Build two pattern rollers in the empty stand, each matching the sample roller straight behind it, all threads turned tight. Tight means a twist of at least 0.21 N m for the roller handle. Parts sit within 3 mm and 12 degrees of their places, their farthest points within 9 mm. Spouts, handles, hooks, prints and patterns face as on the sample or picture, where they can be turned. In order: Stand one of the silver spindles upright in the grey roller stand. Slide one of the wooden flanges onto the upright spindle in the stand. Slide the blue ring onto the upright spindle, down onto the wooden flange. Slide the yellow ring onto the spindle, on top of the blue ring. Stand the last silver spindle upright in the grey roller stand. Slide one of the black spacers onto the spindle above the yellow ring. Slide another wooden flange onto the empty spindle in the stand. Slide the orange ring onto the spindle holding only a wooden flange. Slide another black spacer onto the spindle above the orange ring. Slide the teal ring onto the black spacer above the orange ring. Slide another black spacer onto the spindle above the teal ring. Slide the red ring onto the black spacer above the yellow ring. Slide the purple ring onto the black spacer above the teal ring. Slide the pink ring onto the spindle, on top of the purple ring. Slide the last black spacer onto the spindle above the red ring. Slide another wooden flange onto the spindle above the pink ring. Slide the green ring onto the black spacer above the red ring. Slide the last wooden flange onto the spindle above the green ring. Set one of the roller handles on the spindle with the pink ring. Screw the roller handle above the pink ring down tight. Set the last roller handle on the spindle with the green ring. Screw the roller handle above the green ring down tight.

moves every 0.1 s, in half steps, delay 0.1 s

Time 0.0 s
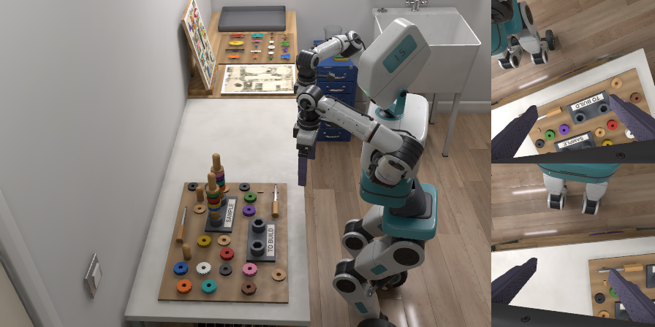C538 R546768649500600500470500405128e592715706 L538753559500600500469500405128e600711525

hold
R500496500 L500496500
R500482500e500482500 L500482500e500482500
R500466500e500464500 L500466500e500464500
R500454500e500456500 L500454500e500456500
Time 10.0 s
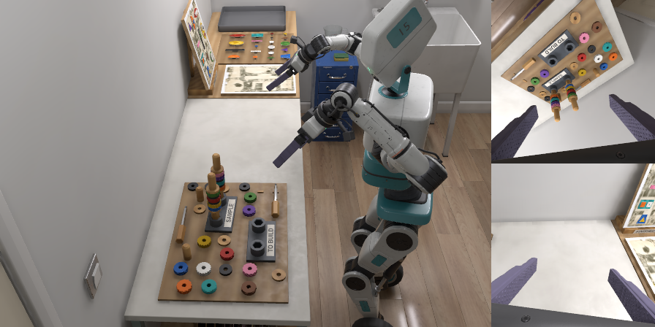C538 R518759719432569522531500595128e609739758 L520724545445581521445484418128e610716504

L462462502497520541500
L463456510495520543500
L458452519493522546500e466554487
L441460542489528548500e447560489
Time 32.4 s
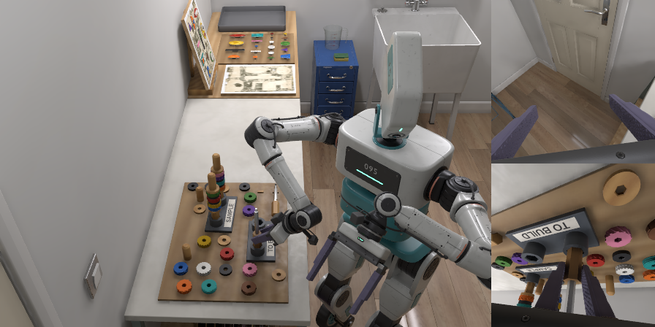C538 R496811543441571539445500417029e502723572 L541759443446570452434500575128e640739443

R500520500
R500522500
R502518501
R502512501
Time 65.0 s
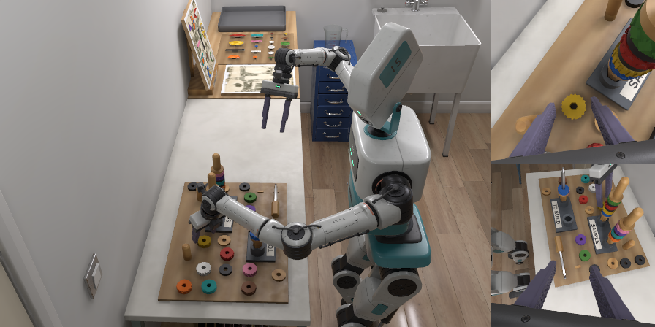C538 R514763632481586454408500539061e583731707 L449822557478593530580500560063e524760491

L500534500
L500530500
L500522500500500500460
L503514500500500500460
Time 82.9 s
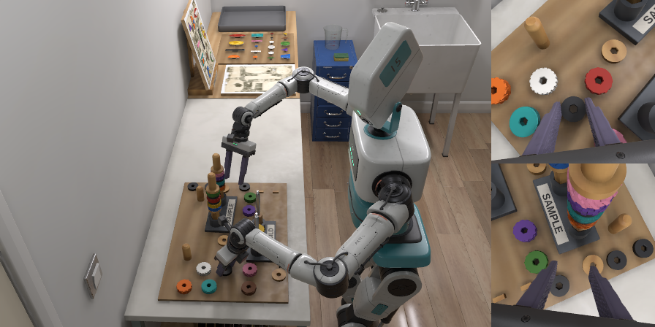C538 R474817625481595474419500559060e547741686 L468829525473593525568500573043e544762460

R472510508489534509500
R472508508491534511500
R472510508491534511500
R475510508491532511500
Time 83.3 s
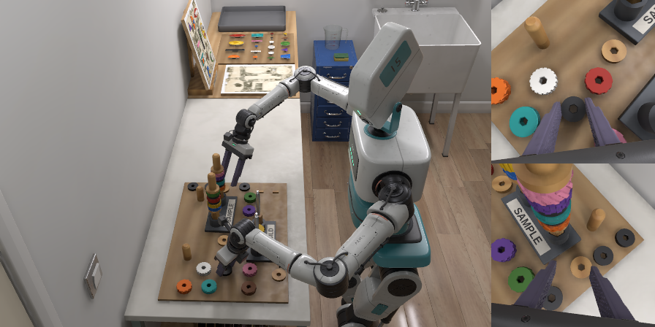C538 R468819627467591474437500577060e549742688 L468829525473593525568500573043e544762460

R478508508494528510500
R482506506495522509503
R487504503498514506500
R493502502499508502500
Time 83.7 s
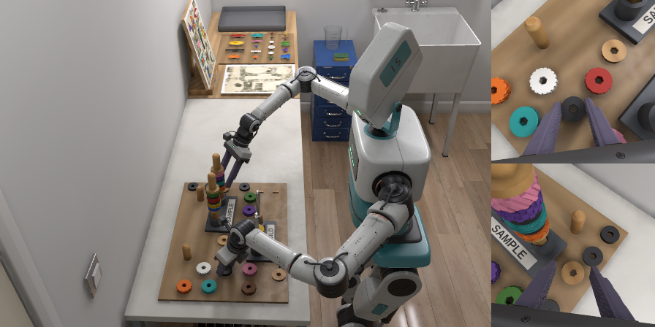C538 R463821628456587477454500589060e550743689 L468829525473593525568500573043e544762460

R497500500499502502500
R500500500500500500503
hold
R500500500
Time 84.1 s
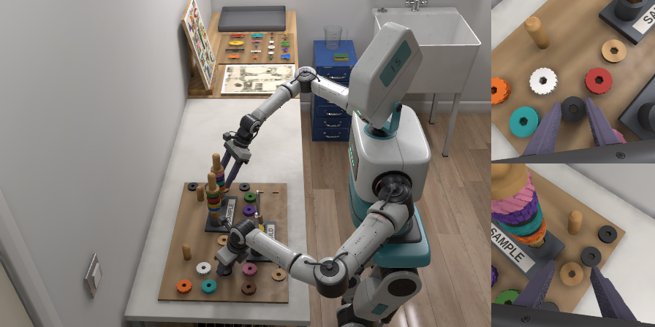C538 R463821628456587477455500589063e550743689 L468829525473593525568500573043e544762460

hold
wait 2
L500488500
L502474501
L507454504
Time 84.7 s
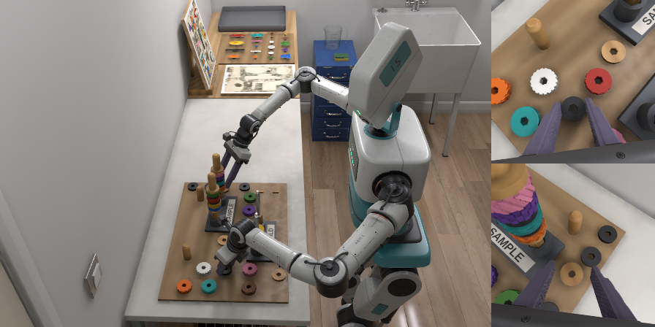C538 R463821628456587477454500589063e550743689 L468827525473593525568500573043e544761460

L512434507500502500500e499470494
L520416514e501462493
L527406517
L529402519
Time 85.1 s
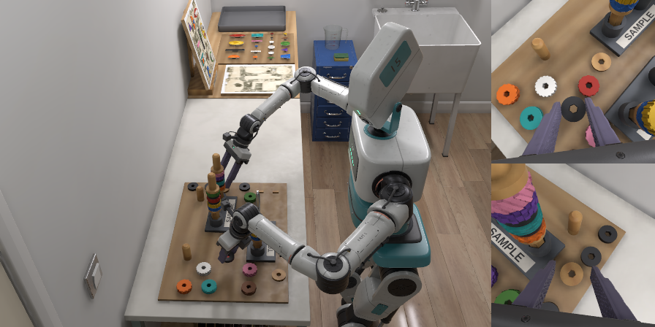C538 R463821628456587477454500589063e550743689 L472812528472593526568500573043e544756458

L529402519498502499500
L530402520
L533404523501502498500
L545416530501502498500
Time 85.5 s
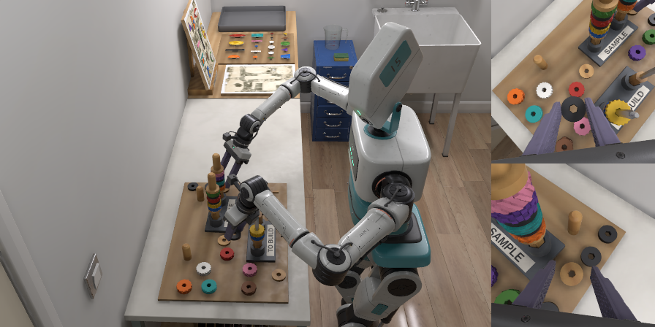C538 R463821628456587477454500589063e550743689 L478790532473593525569500572043e543748459

L556430539
L562456541500502500500
L559482539
L544498529
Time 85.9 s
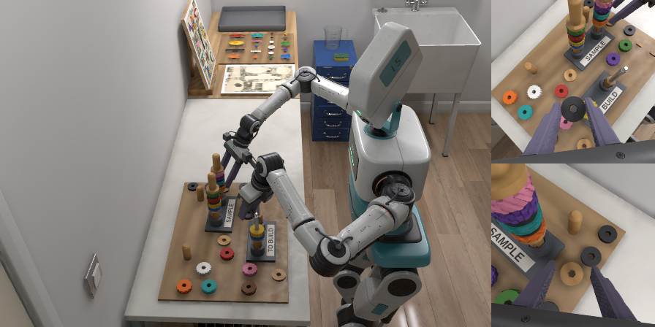C538 R463821628456587477454500589063e550743689 L492777541473593526570500571043e542742461

L529502519500502497500e499492502
L514502509
hold
L500502500
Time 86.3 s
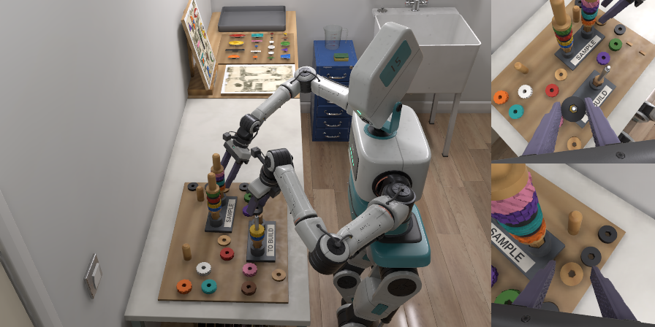C538 R463821628456587477454500589063e550743689 L496778544474593526571500571043e541741461

hold
hold
R500508500 L499508502
R500516500 L499516502
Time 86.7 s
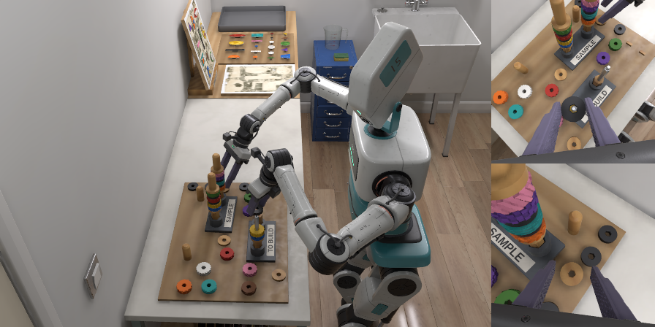C538 R463821628456587477454500589063e550743689 L496778544474593526571500571043e541741461

R500526500 L500524500
R498530499 L500528500
R498528499 L500530500
R500520500500500500460 L500532500
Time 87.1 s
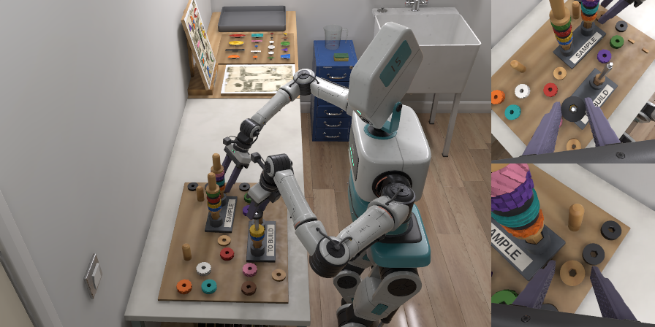C538 R463827628456587477455500589063e549746688 L496784544474593526571500571043e542744460

R500510500499500502460 L500542500
R500504500500500500460 L498548499
R500502500 L500548500
R500500500500500500460 L500542500
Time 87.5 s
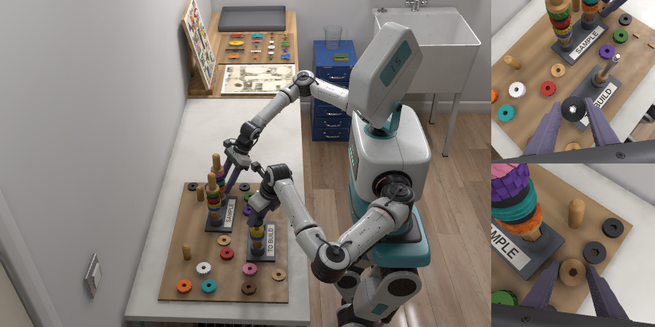C538 R463829628456587477455500589046e548746688 L496794544474593526571499571043e543748459

R500500500500500500490 L500530500
R500500500500500500490 L500520500
R500500500500500500490
hold
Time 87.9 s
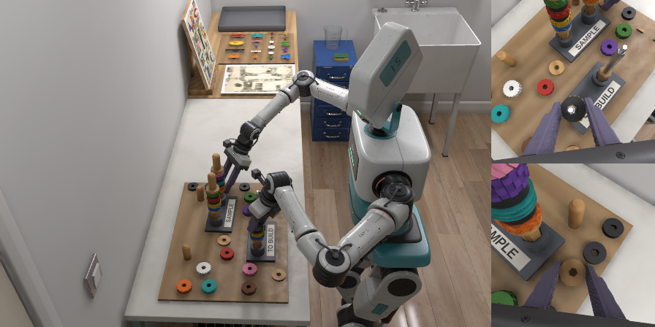C538 R463829628456587477455500589046e548746688 L495799544474593526571500571043e543750459

hold
L500500500
hold
hold
L500500500500500500516
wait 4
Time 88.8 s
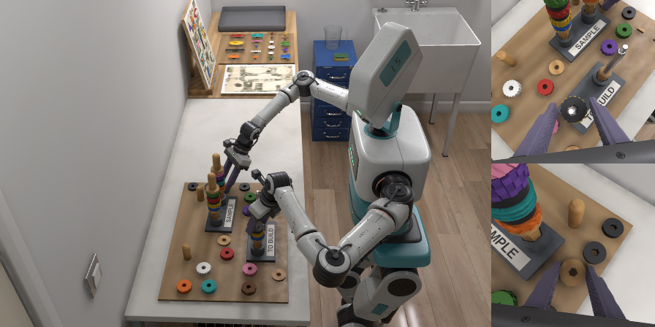C538 R463829628456587477455500589046e549746688 L495799544474593526571500571059e543750459

hold
R500494500 L505498497
R500484500 L512492489
R509466492 L518484476
R521450478 L525476461500498500500
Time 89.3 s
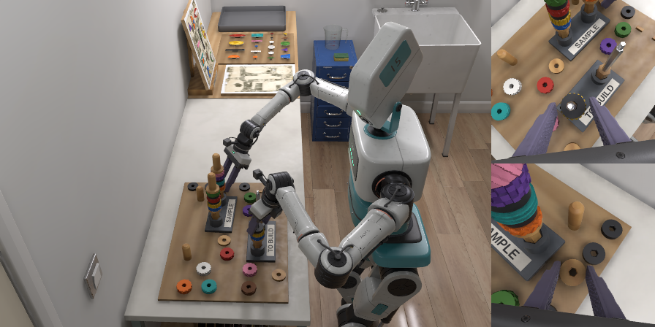C538 R463827628456587477455500589046e549746688 L497798542474593526571500571059e544750458

R534436466500498500500e509462505 L513478443500494500500
R550432453500496500500 L484488426500490500500
R559432445 L457502417500486500500
R559432442501498498500 L437514419500482500500
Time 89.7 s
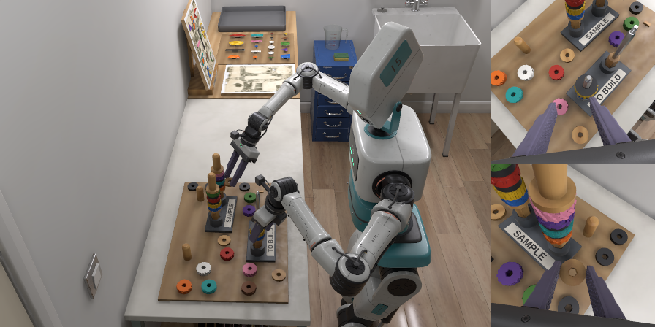C538 R472813620455586476453500588046e551739690 L497794528473593525566500575059e553749451

R557430444501496498500 L423522433500480500503
R557430441498496499500 L413532451499480502500e484504510
R559432442498496499500e500456484 L408540467499482502500
R559430442e498452480 L405542480499482502500
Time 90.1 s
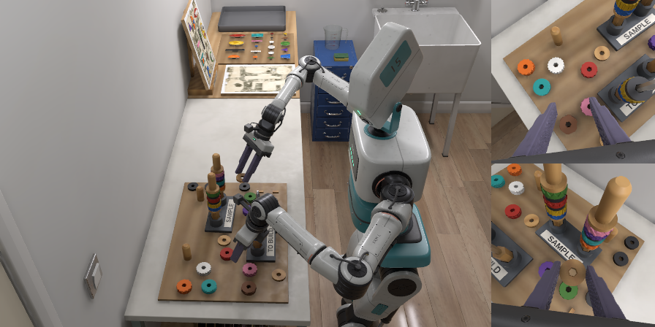C538 R485797607456586476451500587046e552731689 L480800515469593521555499583059e555750449

R556432440500496497500e495454475 L402544486499482502500
R552436434 L404546487499484502500
R540444424498496499500 L402546489500484503500
R523456410500496500500 L402546489500482503500
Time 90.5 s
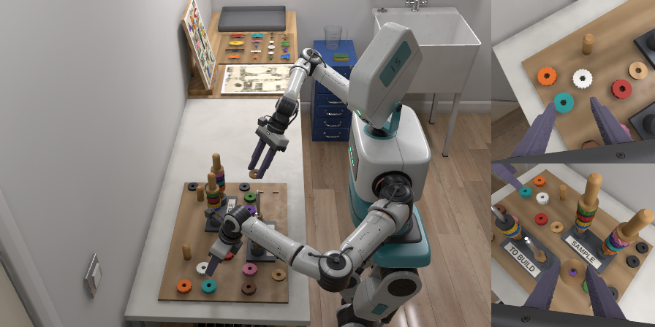C538 R497782593457587475449500586046e551721683 L459809511468593517544499590062e545753457

R506472406 L408544488499482502500
R492488413500498500500e465478424 L417538490499486502500
R488496430497496500500e475488440 L435528493497490503503
R490500455 L457518498499492504500
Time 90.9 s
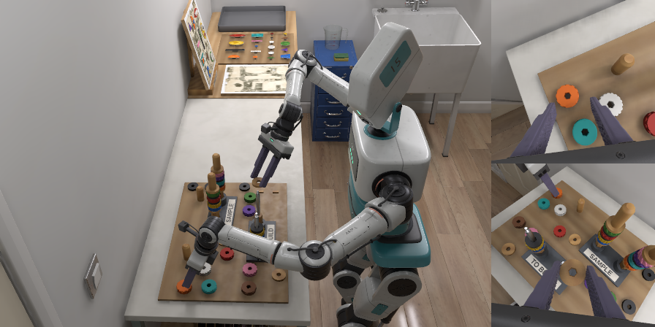C538 R498778574458587474448500585046e543714666 L440818508466593513534499594062e534756470

R495500478 L476510501
R498500490 L489504501499498502500
hold
hold
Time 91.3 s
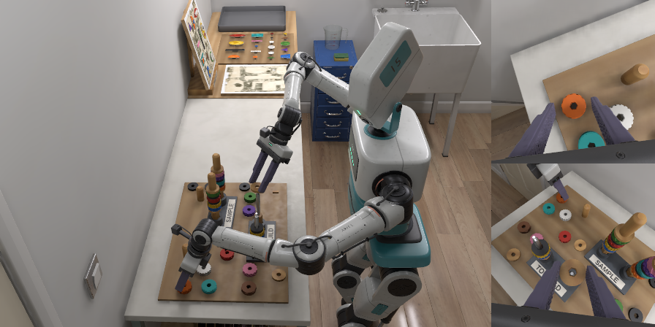C538 R497778569458587473447501585046e541713661 L436820508465593511531500595065e531757476

hold
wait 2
R499508502 L500508500
R499516502 L500518500
R500526500 L500530500
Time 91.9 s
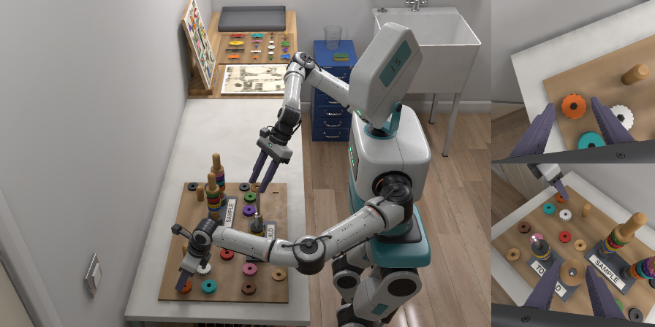C538 R497778570458587473447501585046e541714661 L436821508464593511531500595065e531758475

R500530500 L499534502
R500532500 L500530500
R500536500 L500522500500500500460
R500546500 L500512500500500500460
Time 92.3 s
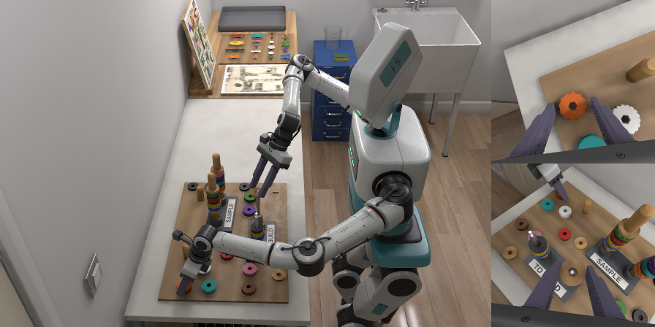C538 R497784570458587473447501585046e539716661 L436828508465593511531500595065e531761476

R500556500 L500506500500500500460
R500564500
R500568500 L500500500500500500460
R500560500e489522491 L500500500500500500490
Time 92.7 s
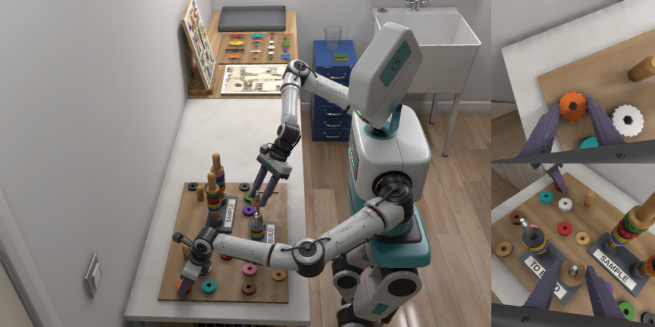C538 R497796570458587473447501585046e537722660 L436829508464593511531500595049e531761476

R500550500 L500500500500500500490
R500534500 L500500500500500500490
R500522500
hold
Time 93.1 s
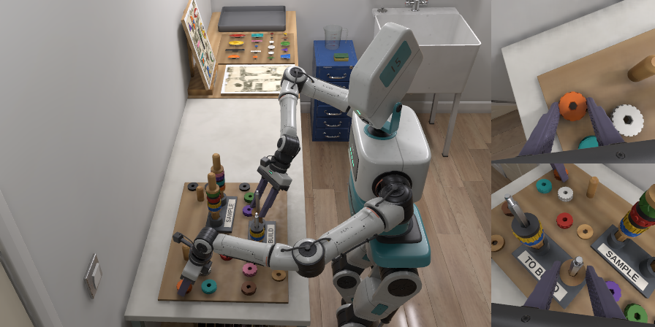C538 R497807569458587473447501585046e535726659 L436829508464593511531500595049e531761476

R500502500
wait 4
R500500500500500500515
hold
hold
hold
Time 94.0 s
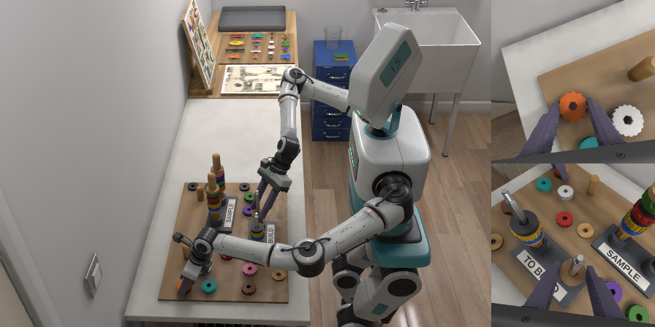C538 R497808569458587473447501585046e534727659 L436829508464593511531500595049e531761476

hold
hold
R505498504 L500494500
R514492509 L500484500
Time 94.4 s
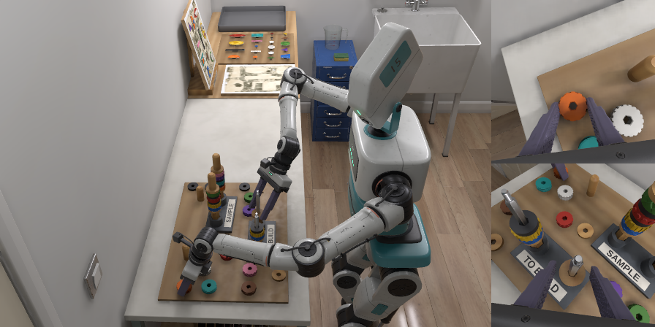C538 R497808570458587473447501585061e534727659 L436829508464593511531500595049e531761476

R523484519 L509468508
R530476533 L523454522500502500500
R516484553500502500500 L539444538500506500500
R484502572501504498500 L553442555501508498500
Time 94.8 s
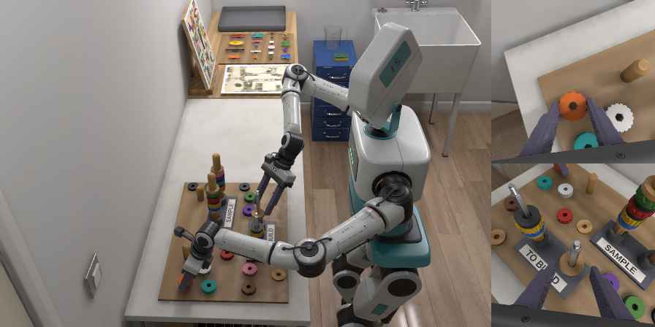C538 R501805574458586473447501585061e537725664 L438823510464593511531500595049e532759474

R459516586501504498500e533512564 L562442563501508498500
R449522593500504500500e537514565 L565444565501508498500
R447522594502506501500 L565442565501508498500
R449522595502506501500 L564442564500508497500
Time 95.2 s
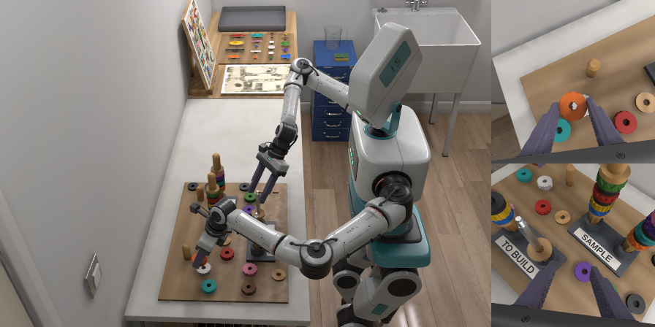C538 R493808594457587474450501587061e546729681 L452809524465592514537500593049e535753468

R449520593500504500500 L565442565500508497500
R449520593500504500500 L567442566501508498500
R449520593500506500500e528516532 L565442565500508500500
R449522593502506501500e525514526 L564442564498510499500e489466517
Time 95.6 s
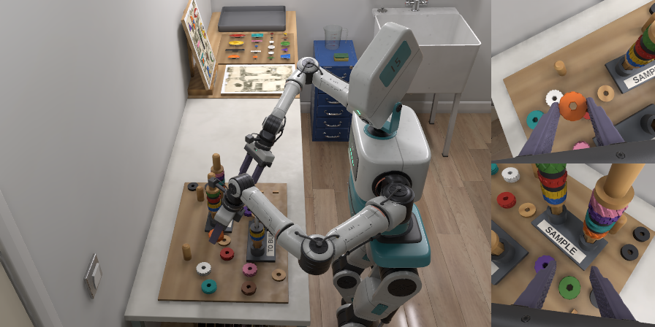C538 R483812612456587476452501588061e552733689 L465797537466593516542500591049e534749469

R443520590502506501500e516518518 L564444564500510497500
R435520584500506500500e505520509 L565446565501508498500
R422518565500506500500e483516489 L567450566501508498500
R408516541502506501500 L570460569498508499500
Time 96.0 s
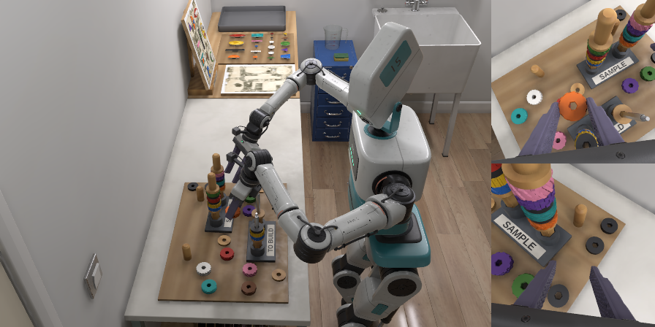C538 R470817631455587478456501590061e555737693 L479785551467593518548500588049e532742473

R398514516502506501500 L567470566500508500500
R393510494502504501500 L561482561501508498500
R398508482502504501500 L548492548
R407506480502504501500 L534498531501504498500
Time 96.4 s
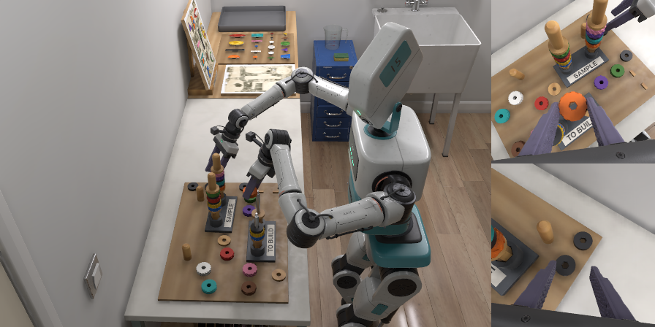C538 R449820636455587479460501592061e544742683 L493778566468593519553501585049e528737482

R429504482500504503500 L517500517
R453502487 L506500505
R475500492502502501500 L502500501500500500500
hold
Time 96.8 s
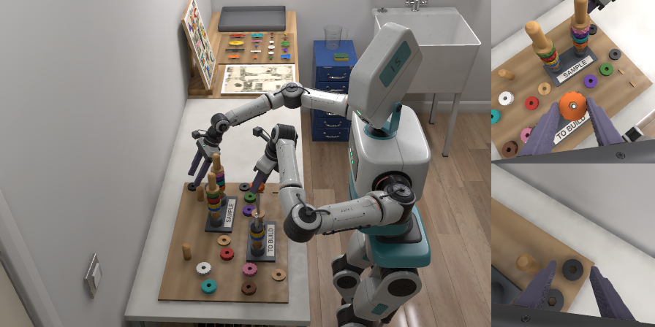C538 R433821633454587480462501592061e535748668 L498778570469593520554500584049e527736485

hold
hold
R498506499 L500510500
R498516499 L500520500
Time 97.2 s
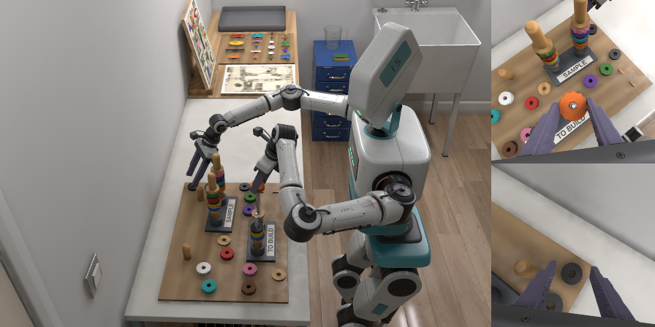C538 R432821633454587481462500593061e534748666 L498778570469593520554500584049e527736485

R498526499 L500530500
R500530500 L500534500
R500528500 L500540500
R500520500500500500460 L500544500
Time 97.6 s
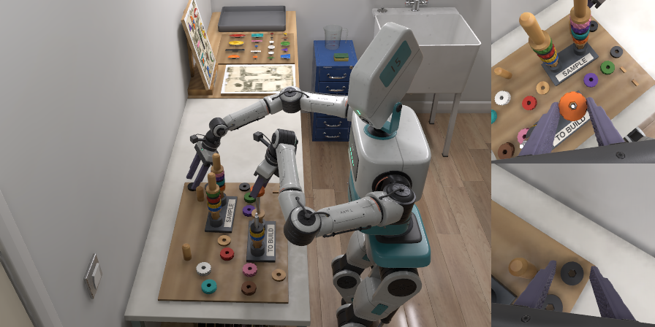C538 R432827633454587481462500593061e534752665 L498785570469593520554500584049e526740484

R500512500500500500460 L500558500
R500506500500500500460 L500570500
R500502500500500500460 L500570500
R500500500500500500490 L500562500
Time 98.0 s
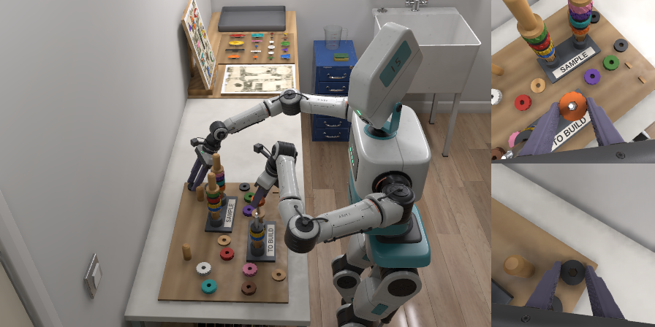C538 R432829633454587481462500593043e533753665 L498796570469593520554500584049e526746483

R500500500500500500490 L500544500
R500500500500500500490 L500526500
L500512500
hold
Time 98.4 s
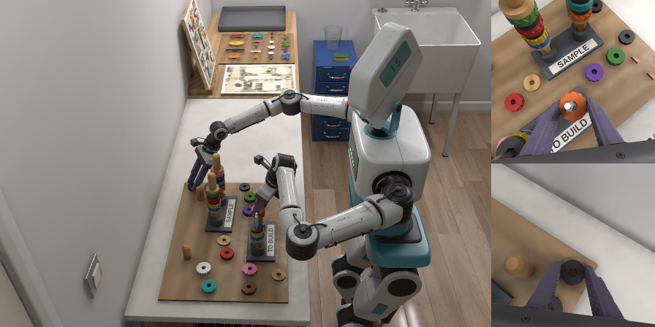C538 R432829633454587481462500593043e533753665 L498806570469593520554500584049e527751482

hold
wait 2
L500500500500500500514
hold
hold
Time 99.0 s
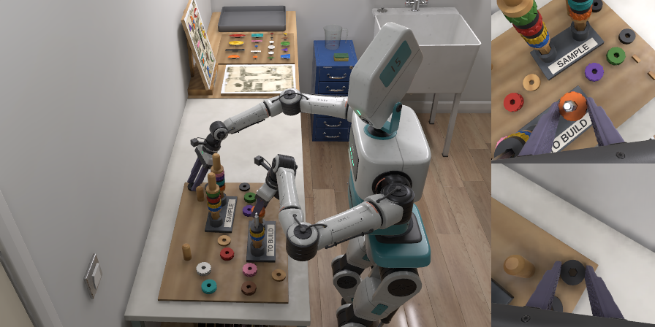C538 R432829633454587481462500593043e533753665 L498807570469593520554500584049e527751482

hold
R500494500 L500494500
R500484500 L500484500
R508468499 L495466503e495476506
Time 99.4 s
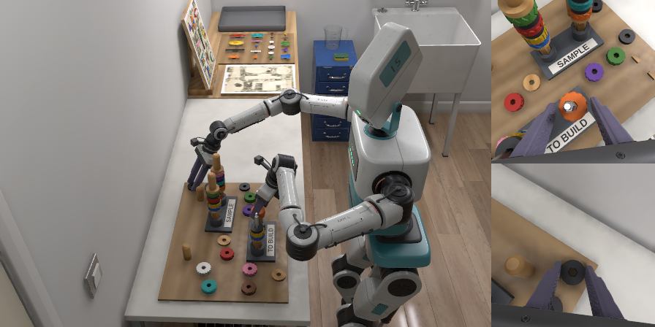C538 R432828633454587481462500593043e533753665 L498806570469593520554500584063e527751482

R525454495 L484446510
R545440490 L475428518
R564436486 L464416525
R575432482e542434553 L453420516
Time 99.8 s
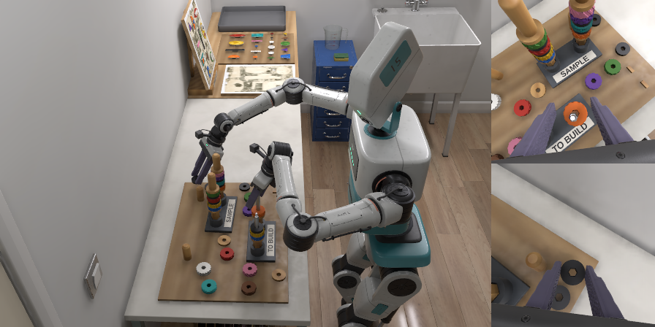C538 R441815631453586481462500593043e539741675 L493790574469593520554500584063e525743487

R578432482 L442434491
R576432480 L441468461
R576432480 L449512434
R578432482 L456542419
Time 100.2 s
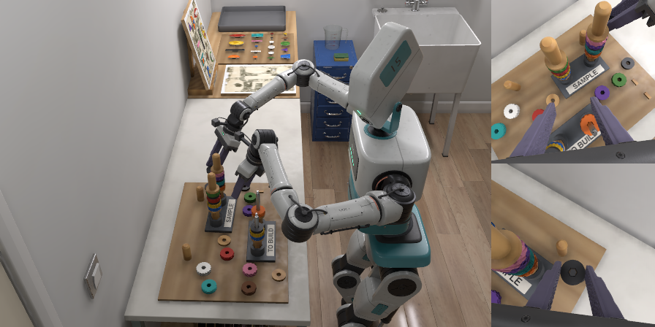C538 R455802627453586481462500593043e546732682 L482782569469593520554500584063e525739488

R578432482 L463552414
R578432479 L466552416
R576434475500498497500e538462516 L466552416
R572440461 L464554415
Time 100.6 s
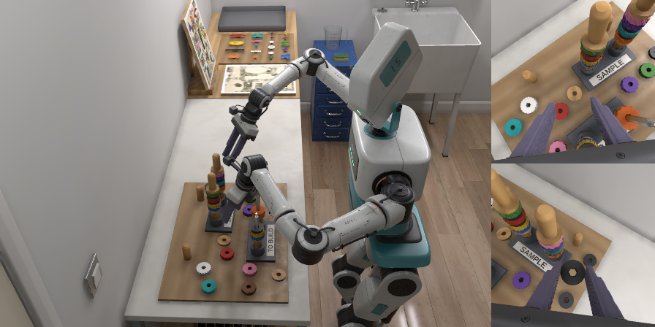C538 R473787623453586481462500593043e555724689 L474793550469593520554500584063e531746474

R566450443 L464554415
R556464424 L464552415
R542482410 L466552416e528512466
R531494401 L464552418e527516471
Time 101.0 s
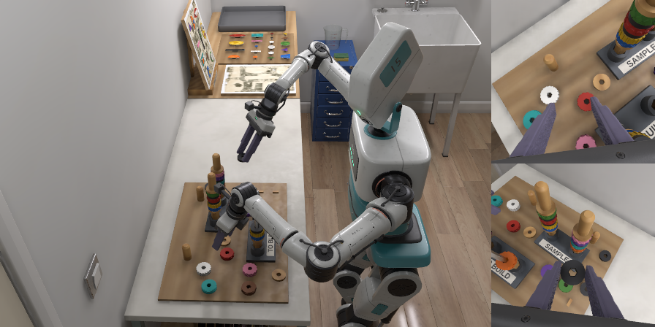C538 R486778610454587481462500592043e558716687 L466805531469593520554500584063e538752465

R527498400 L463552417e521516478
R525498398 L467550421
R525500398e466472422 L471542432
R524500406499498502500e472474424 L478532448
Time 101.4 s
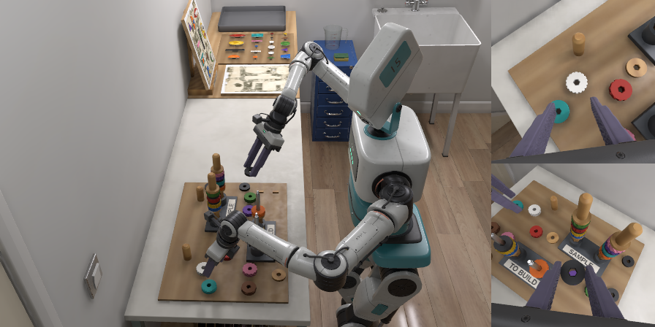C538 R492777588454587481462500592043e550709672 L459816514469593520554500584063e543755460

R520500417e478482432 L487522466
R516500438e484490447 L493510481
R511500459e490494465 L496504492
R505500478e496498483
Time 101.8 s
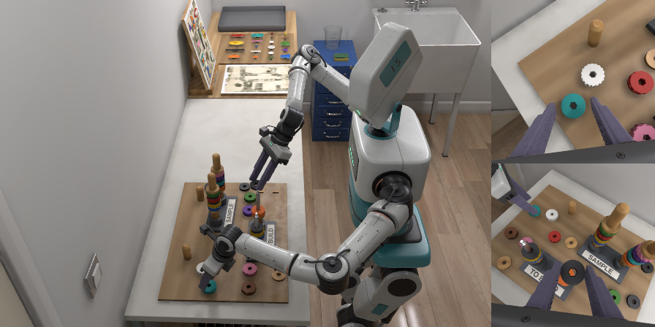C538 R497777571454587481461500592043e545705657 L456820507469593520554500584063e544757459

Re499500494
hold
R500498500
hold
R500504500 L500504500
